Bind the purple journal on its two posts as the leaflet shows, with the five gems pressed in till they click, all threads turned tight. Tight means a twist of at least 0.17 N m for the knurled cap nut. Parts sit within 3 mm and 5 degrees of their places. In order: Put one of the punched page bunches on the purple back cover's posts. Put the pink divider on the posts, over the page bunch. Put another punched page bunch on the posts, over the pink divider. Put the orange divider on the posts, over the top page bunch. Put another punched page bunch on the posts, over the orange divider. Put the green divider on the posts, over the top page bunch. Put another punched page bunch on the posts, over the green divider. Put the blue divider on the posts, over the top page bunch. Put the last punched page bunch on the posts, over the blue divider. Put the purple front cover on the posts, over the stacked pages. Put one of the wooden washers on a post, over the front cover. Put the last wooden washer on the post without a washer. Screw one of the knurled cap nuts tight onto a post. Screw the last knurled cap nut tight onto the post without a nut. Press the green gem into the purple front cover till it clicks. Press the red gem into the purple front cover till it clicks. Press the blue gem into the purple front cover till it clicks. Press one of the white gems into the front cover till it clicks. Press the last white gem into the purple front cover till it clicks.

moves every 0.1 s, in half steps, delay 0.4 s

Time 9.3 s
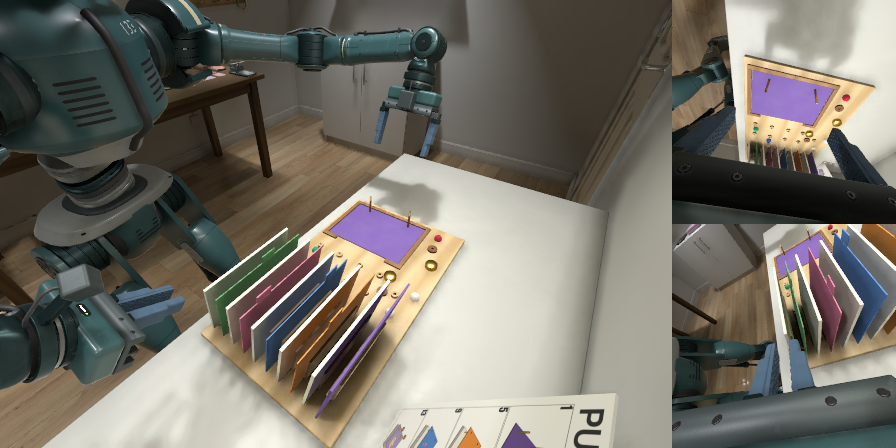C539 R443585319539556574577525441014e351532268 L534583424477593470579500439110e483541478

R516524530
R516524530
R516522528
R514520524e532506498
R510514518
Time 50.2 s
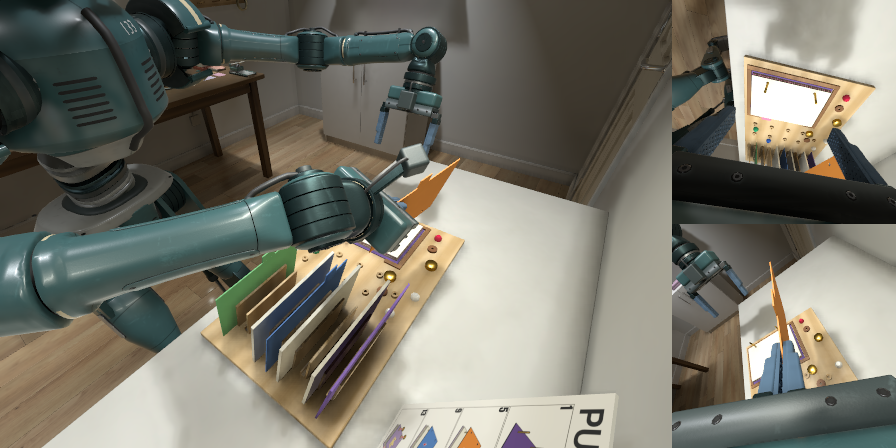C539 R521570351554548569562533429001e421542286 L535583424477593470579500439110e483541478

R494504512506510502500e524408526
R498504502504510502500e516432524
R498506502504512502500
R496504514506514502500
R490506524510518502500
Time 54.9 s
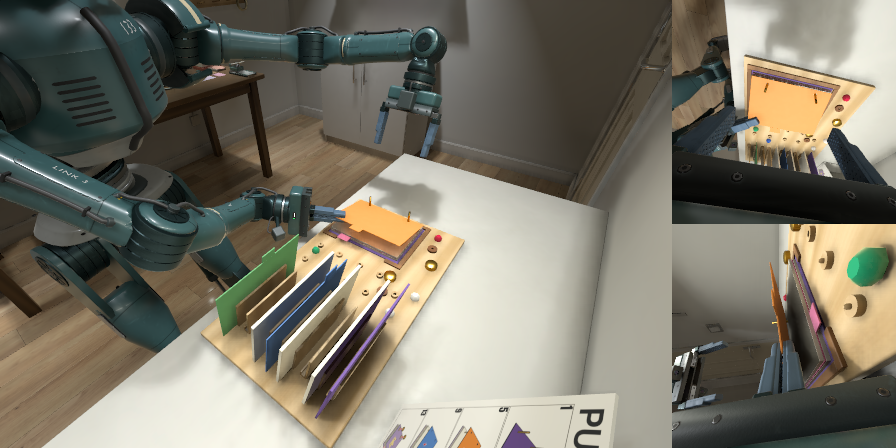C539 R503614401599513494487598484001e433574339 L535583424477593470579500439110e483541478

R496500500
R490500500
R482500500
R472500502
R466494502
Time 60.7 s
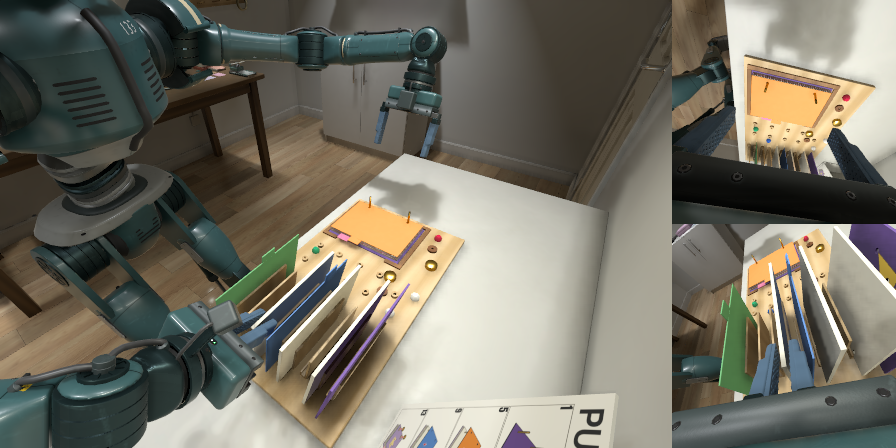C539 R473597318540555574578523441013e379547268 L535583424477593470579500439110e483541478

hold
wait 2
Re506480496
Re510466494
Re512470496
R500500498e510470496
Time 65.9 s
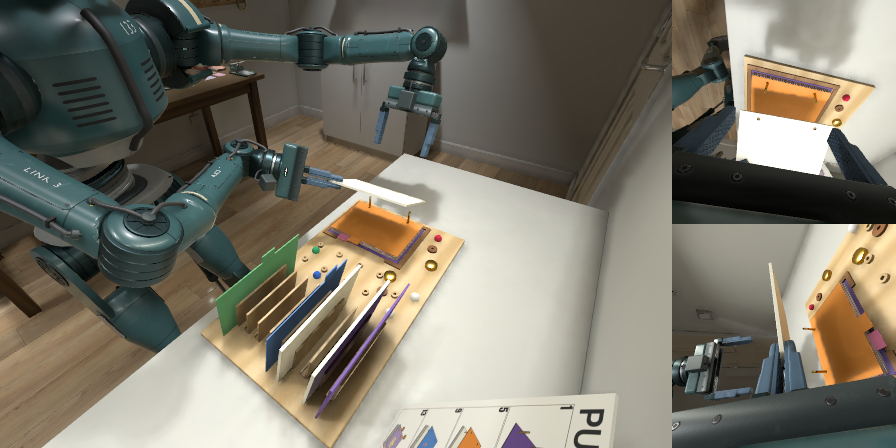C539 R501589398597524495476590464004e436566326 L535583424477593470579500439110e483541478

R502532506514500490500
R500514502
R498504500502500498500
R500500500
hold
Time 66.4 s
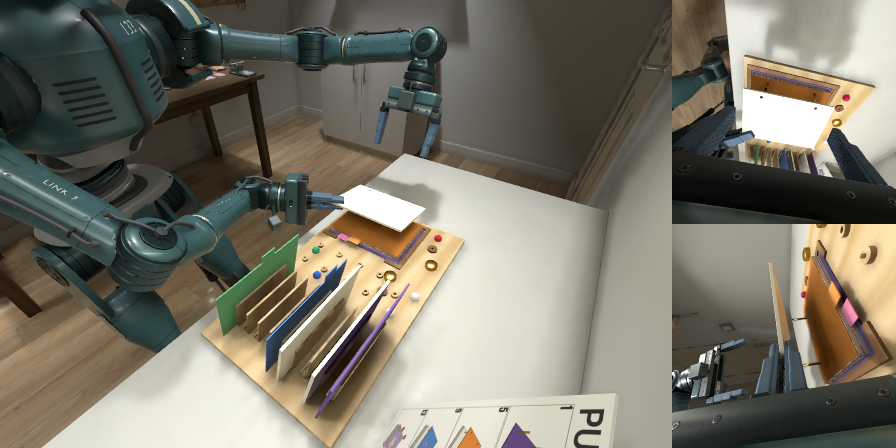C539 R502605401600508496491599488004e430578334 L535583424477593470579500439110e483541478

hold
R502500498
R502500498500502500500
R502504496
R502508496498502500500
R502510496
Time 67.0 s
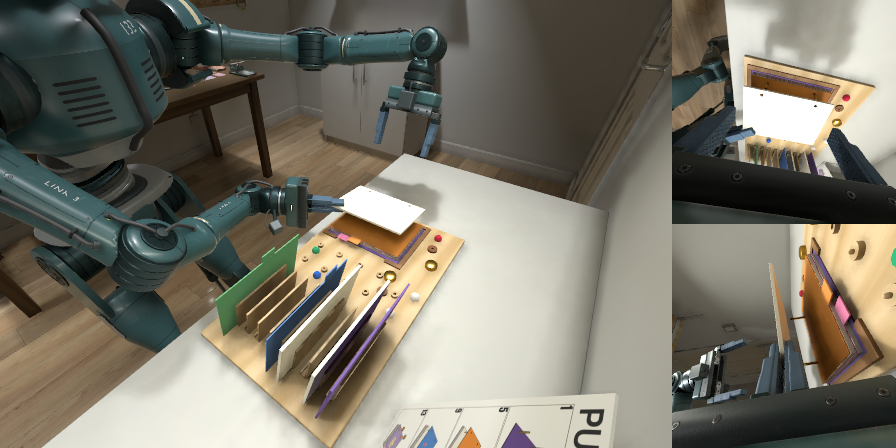C539 R502606401600507496492599490004e429579335 L535583424477593470579500439110e483541478

R500508500
R498510502
R500514502500500502500
R500520500496500504500
R500520500494500504500
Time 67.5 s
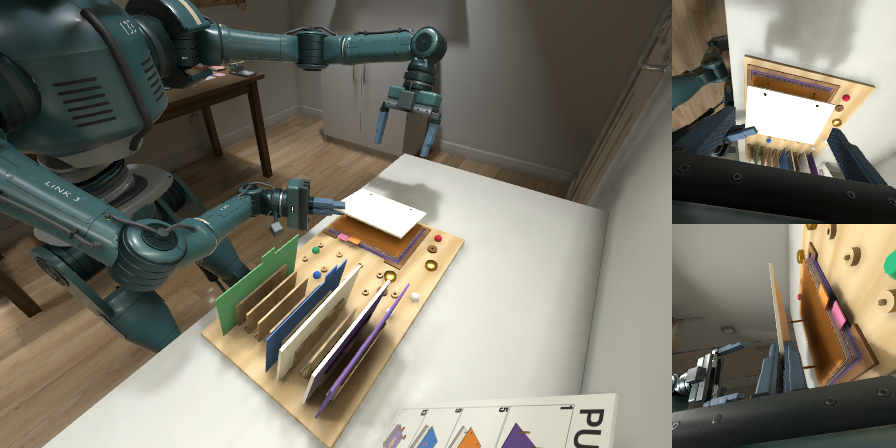C539 R503608400600507494492599489004e428580335 L535583424477593470579500439110e483541478

R500516500496500504500
R502510500496500502500
hold
R500502500
hold
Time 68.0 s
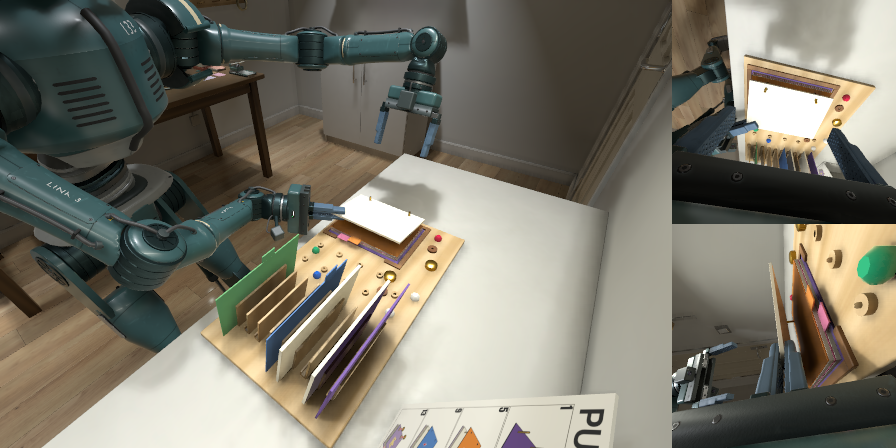C539 R503612401599510494490599487004e427581336 L535583424477593470579500439110e483541478

hold
R500498500500500500516
hold
hold
hold
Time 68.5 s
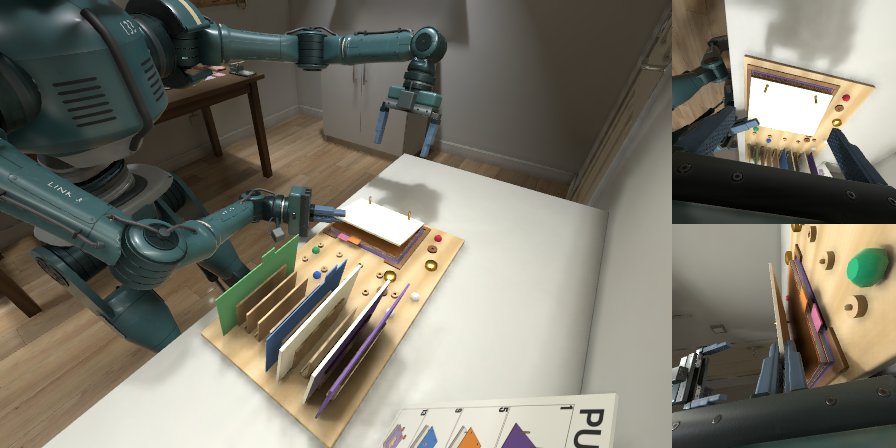C539 R503614401599511494489598485004e427581337 L535583424477593470579500439110e483541478

hold
R496500500
R488500500
R478500502
R470500502
R464498502
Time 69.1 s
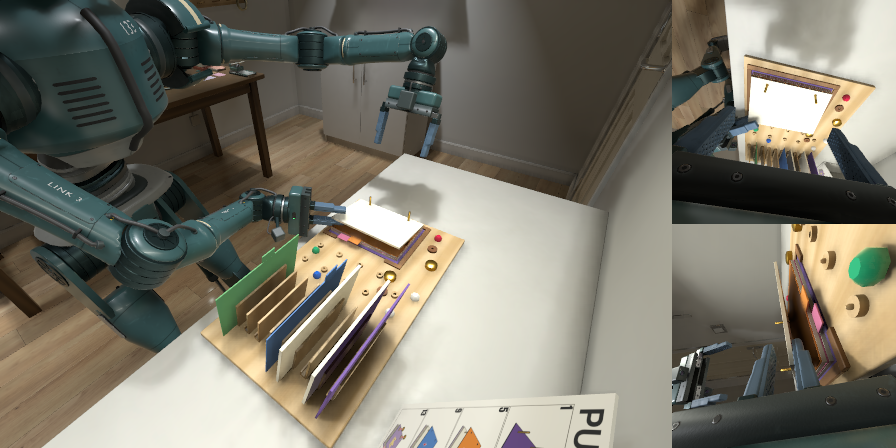C539 R503614401599511494489598485020e427581337 L535583424477593470579500439110e483541478

R464490502e498500490
R480452500496500504500e514482482
R498408498490498508500e528464472
R504388488486494508500e534450460
R502388476482490506500
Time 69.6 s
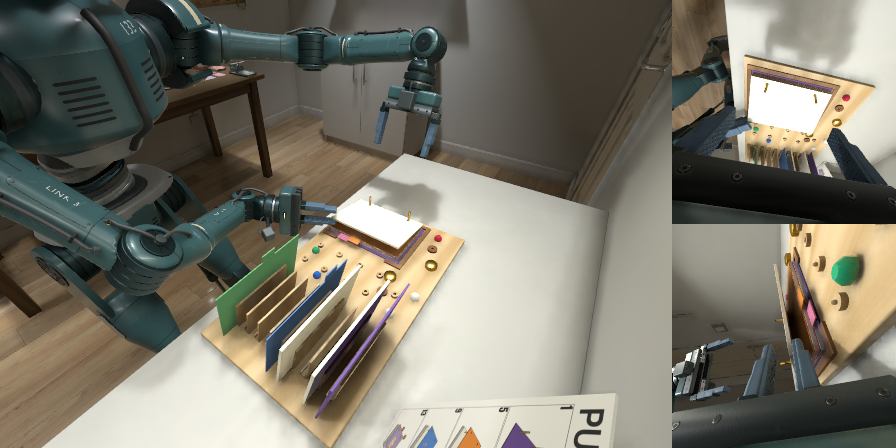C539 R496613401599511494489598485020e425583335 L535583424477593470579500439110e483541478

R496400452478480504500
R490416426472470500500
R484432406468464496500e478402354
R478448398468458496500e446390342
R472460398468456496500e416390352
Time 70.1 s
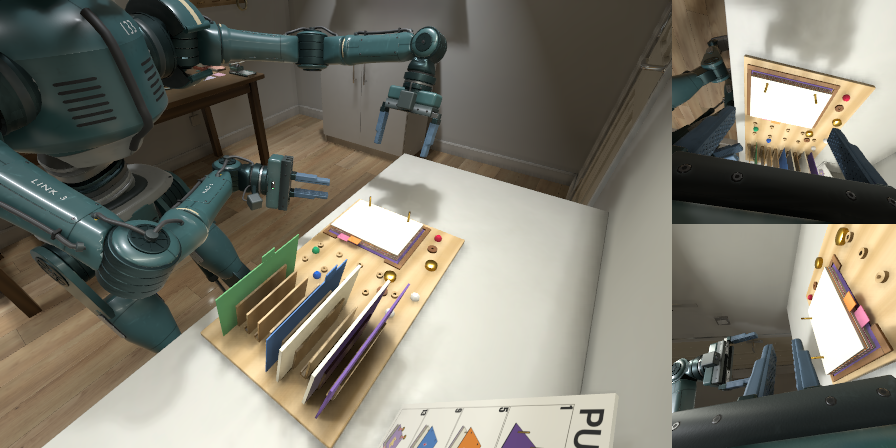C539 R494590399599516497484595475020e432572326 L535583424477593470579500439110e483541478

R468466400468458496500e392398372
R466474408470460496500e380410398
R462484418472460496500
R456494424472460496500
R452498426472462496500
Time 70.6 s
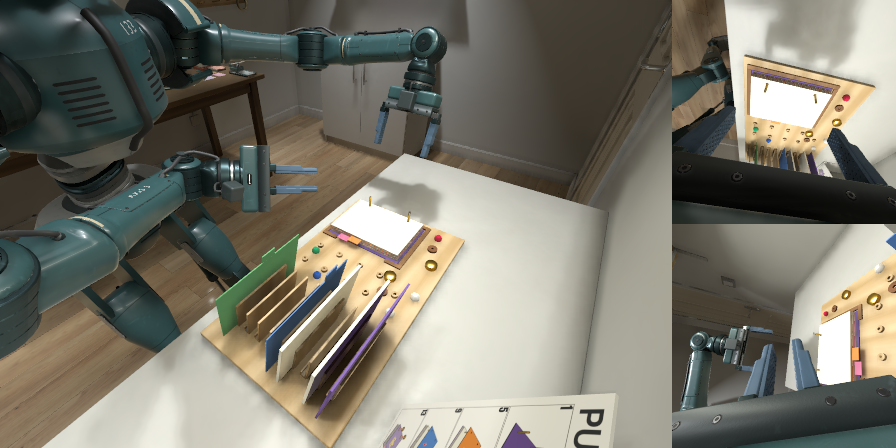C539 R488572374595517527501583445020e422546287 L535583424477593470579500439110e483541478

R448502428472462496500
R446508428472462496500
R444514428470462496500
R442518426468460496500
R440530422468458496500
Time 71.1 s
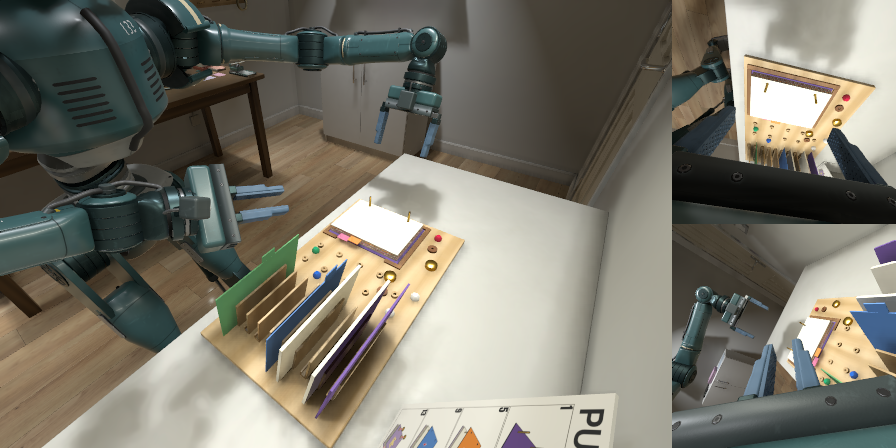C539 R477568351580525554528564428020e387529267 L535583424477593470579500439110e483541478

R438544418468458498500
R444554422470462498500
R454558432474466498500
R468546450482476498500
R480532468488486498500
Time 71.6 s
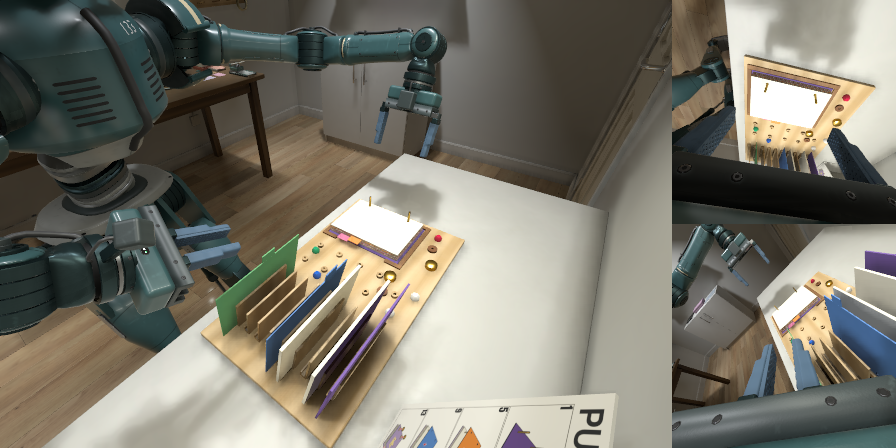C539 R461572331558541570558540429020e361530266 L534583424477593470579500439110e483541478

R490518484494492500500
hold
hold
hold
R502504504498500500492
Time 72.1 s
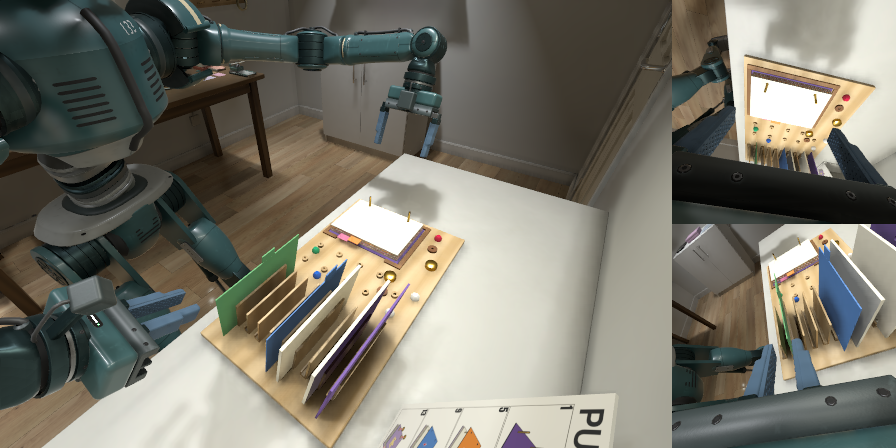C539 R449584315540555574576525440020e356531267 L535583424477593470579500439110e483541478

R506508510
R510516518
R512522524500500498500
R514524528498500498500
R516524530e530502496
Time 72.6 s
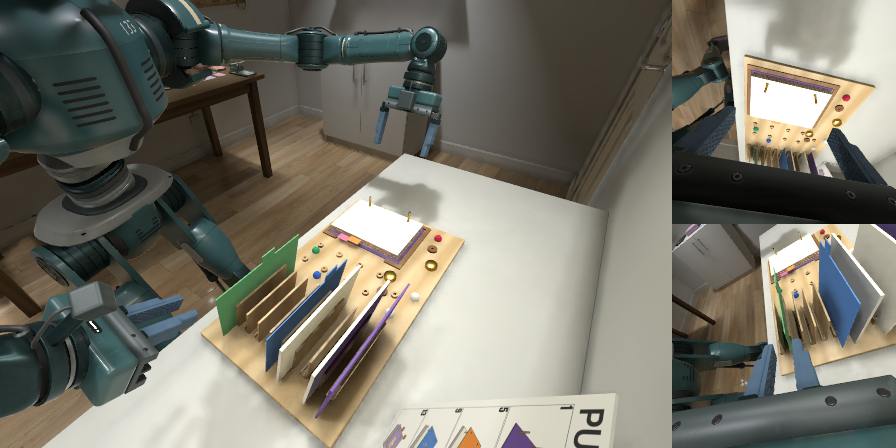C539 R449585315539556574577524441016e357531266 L534583424477593470579500439110e483541478

R516524530e532498496
R516524530500500498500
R516524530
R514522526
R510516520
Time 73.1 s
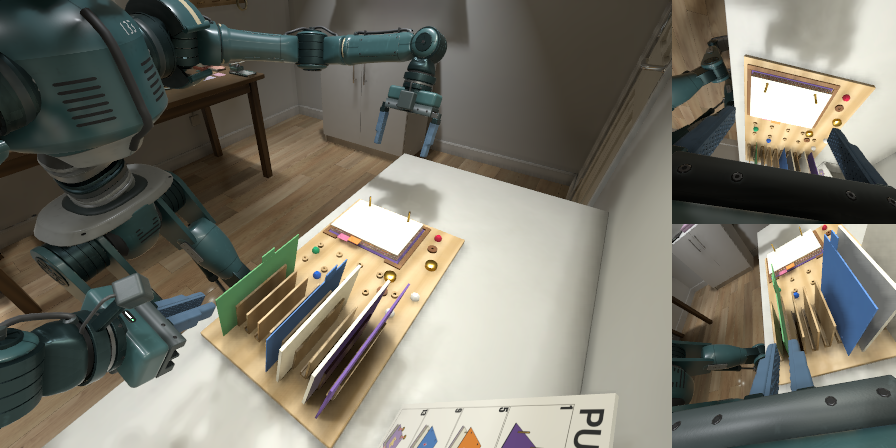C539 R452591321539556573577523441012e363532266 L534583424477593470579500439110e483541478

R508508512
R504504506
hold
hold
hold
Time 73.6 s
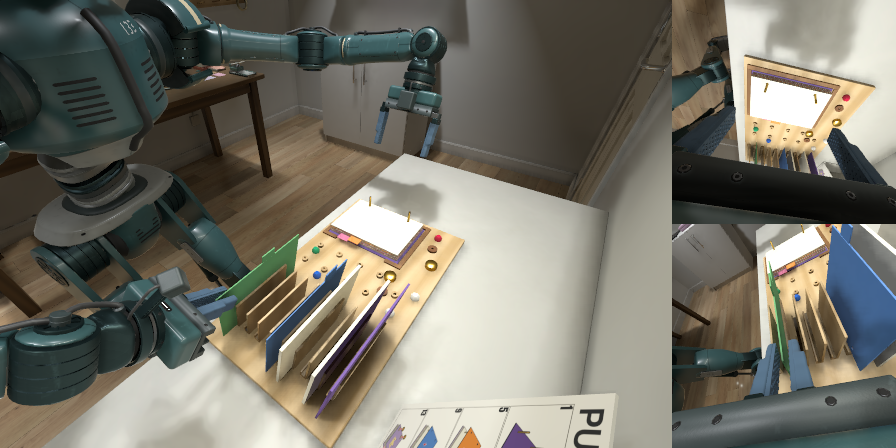C539 R456597329539556573578522441012e371533265 L535583424477593470579500439110e483541478

R498500500500500500488
hold
R500500500
hold
hold
hold
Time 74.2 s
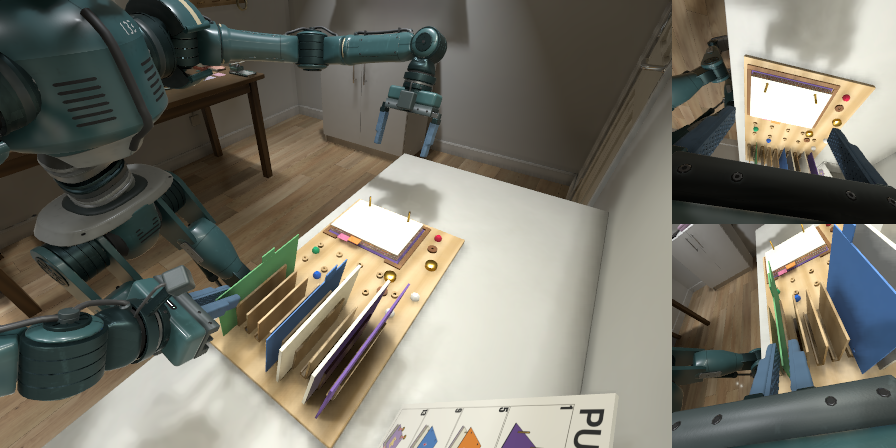C539 R457598330539556573578522441011e372534265 L535583424477593470579500439110e483541478

R504490498
R506478498
R512460502
R520446512
R540444536
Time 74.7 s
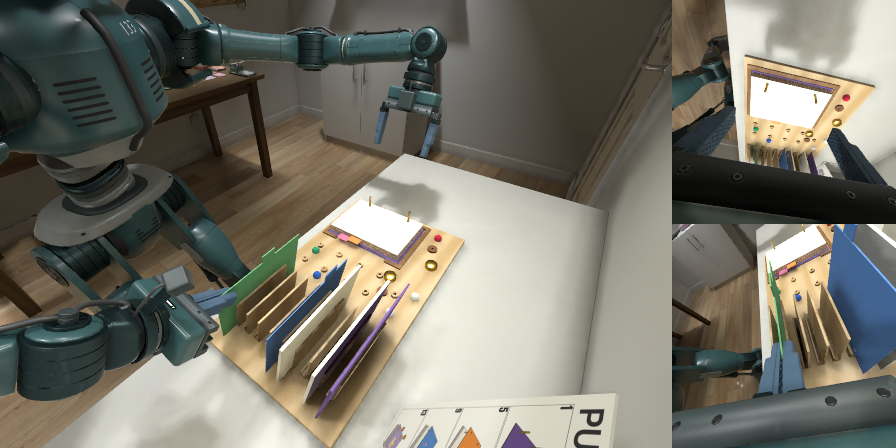C539 R457597330539556573578523441001e372534265 L534583424477593470579500439110e483541478

R560450562
R572454576e598464516
R574456580e604458524
R574456580498502500500e602460534
R574458580500502500500e598464542
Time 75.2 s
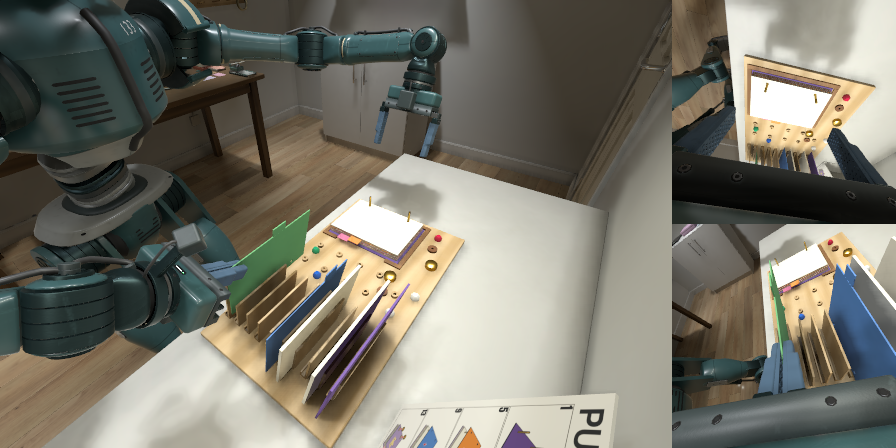C539 R464585335539556573578522441001e376530265 L534583424477593470579500439110e483541478

R574462582504508500500
R568468582510516500500
R548486568518530502500
R528506550526542504500
R516514540530548504500
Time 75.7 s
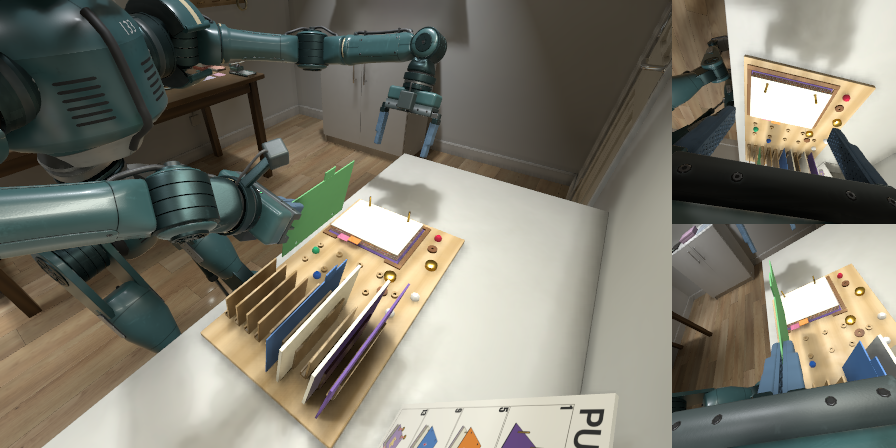C539 R485573358540556573577523440001e403520273 L535583424477593470579500439110e483541478

R514518536530550504500
R514520534530552504500e554498558
R514522536532556504500e556524554
R512524536534556504500e560546562
R512522538534556502500
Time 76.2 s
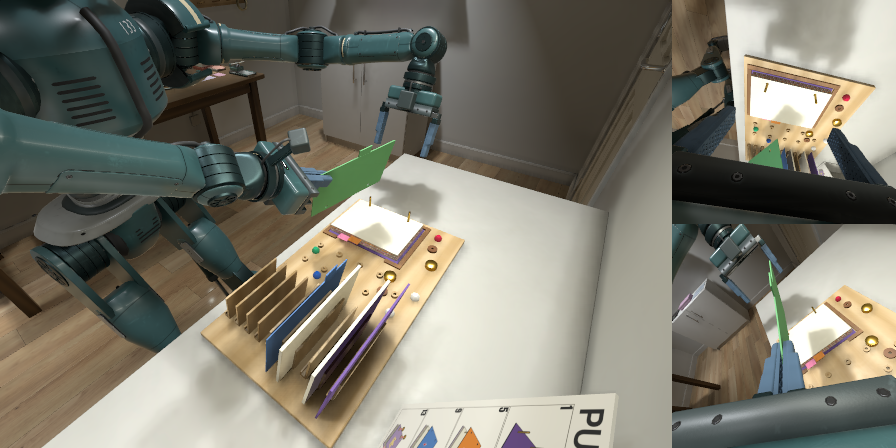C539 R494571375562542566553540425001e420509287 L534583424477593470579500439110e483541478

R512522540534556504500
R510524538534558504500
R508524538534556502500
R506526538534554502500e528588586
R508534534536548500500e516582584
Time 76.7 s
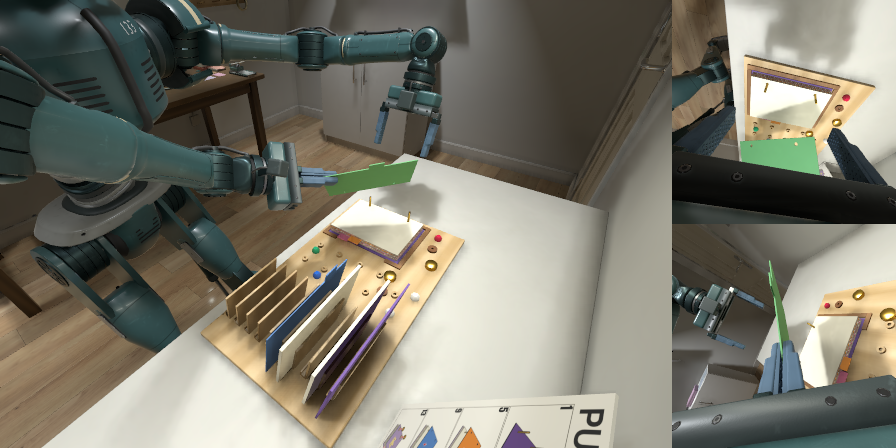C539 R498578386588528537510567426001e436516303 L535583424477593470579500439110e483541478

R508546532538538494500
R506558526538526486500
R506566520534514482500
R506568516532506480500
R506562512528500480500e466580516
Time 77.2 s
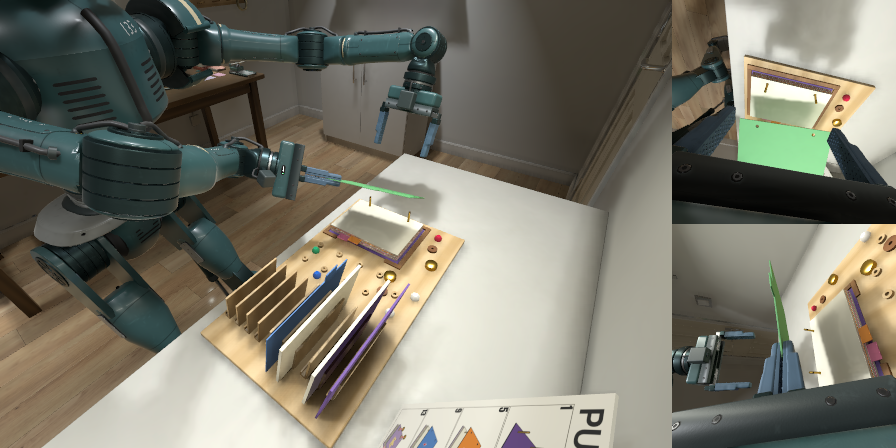C539 R500586396597525499477588457001e445540325 L535583424477593470579500439110e483541478

R504548510520498484500e468568510
R502530504512500490500e478542508
R500514502506500496500
hold
hold
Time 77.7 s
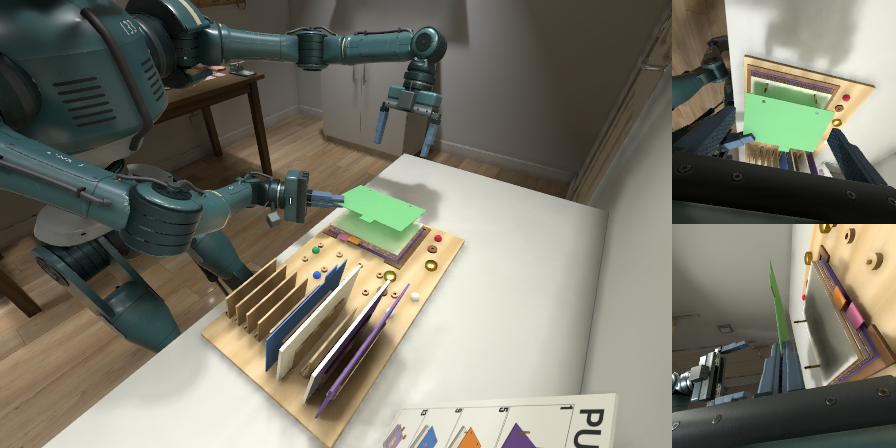C539 R502604400599510494490599488001e439564336 L535583424477593470579500439110e483541478

hold
R502500502
R502502504500498498500
R502506504
R502510502498498500500
R500510502
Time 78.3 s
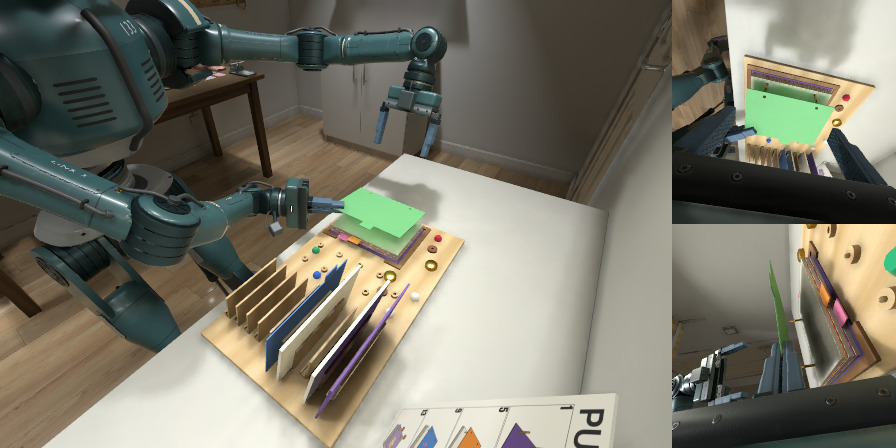C539 R502607401600507495493599492001e436569337 L535583424477593470579500439110e483541478

R500510502e490514500
R500512502496500502500e488516498
R500514500494500504500e490514500
R500518500492500508500
R502520502488500510500
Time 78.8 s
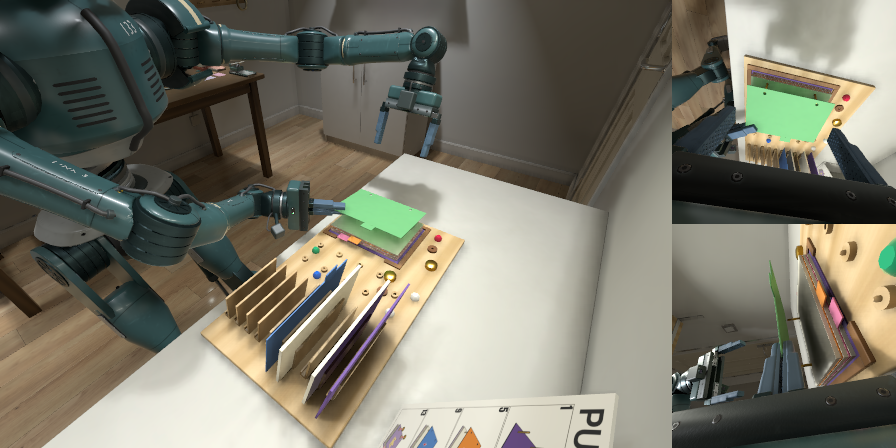C539 R503609402600506496493599491001e436570338 L535583424477593470579500439110e483541478

R502520502490500512500
R502518502492500512500
hold
hold
hold
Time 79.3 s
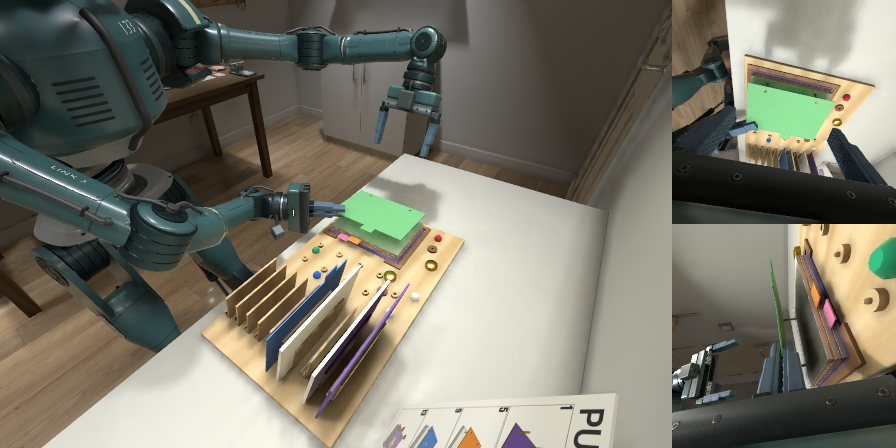C539 R503610402600507496493599487002e434573339 L534583424477593470579500439110e483541478

R502510502
R502508502498498508500
R502502502502498504500
R500498500504500502500
R500494500506500500500
R500488500506498498500
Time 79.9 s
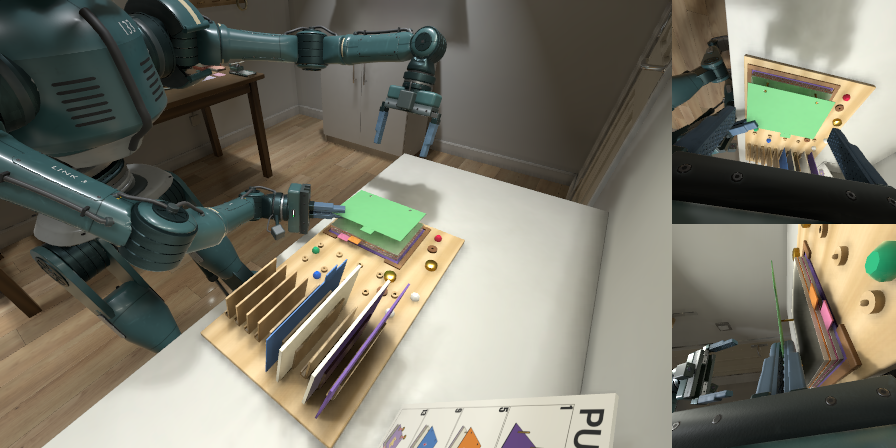C539 R503611402600508495491599485003e434573339 L534583424477593470579500439110e483541478

R500486500
R500490500
hold
hold
hold
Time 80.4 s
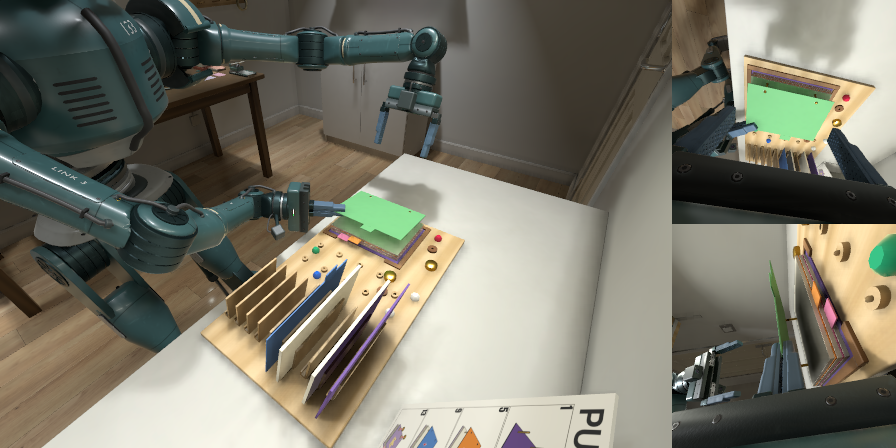C539 R503609402600507496493599491001e434573337 L535583424477593470579500439110e483541479

R500502498500502498500
R500504498
hold
hold
hold
hold
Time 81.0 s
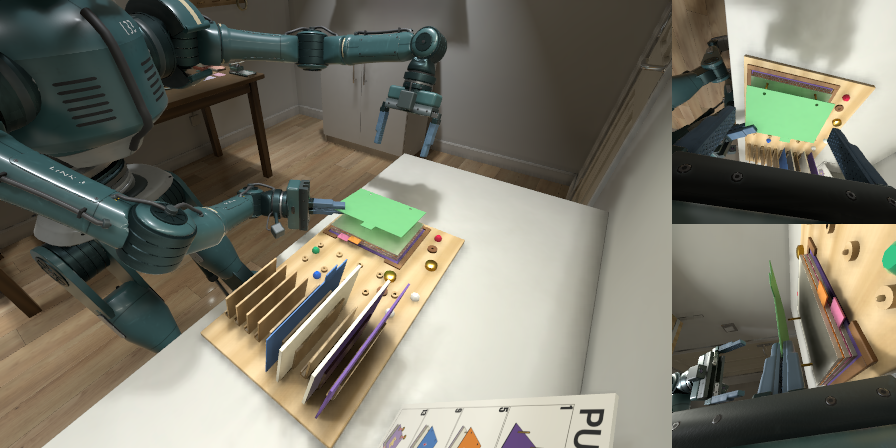C539 R503608401600506496494599491001e434573337 L535583424477593470579500439110e483541478

R498502502502500502500
R498506502
R500508500
R502510500496500502500
R500514502492500506500
R500514502490500506500
R502510502490500506500
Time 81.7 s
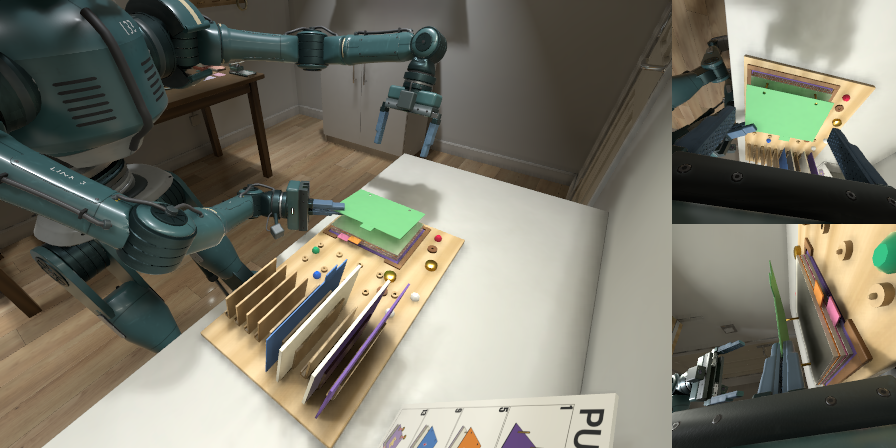C539 R502609402600507496493599492001e433573337 L535583424477593470579500439110e483541478

R502506502494500506500
R500502500496500502500
R500502500
hold
hold
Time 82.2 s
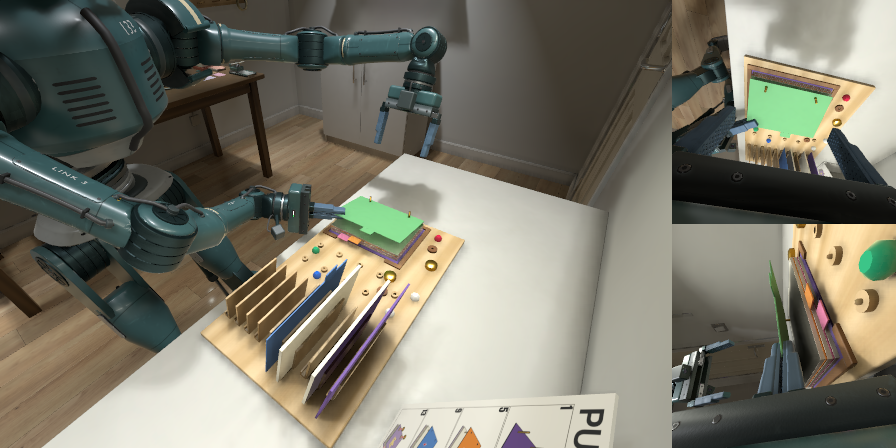C539 R503612402599511495488598485001e433574338 L535583424477593470579500439110e483541478

hold
R500500500500500502521
hold
hold
hold
hold
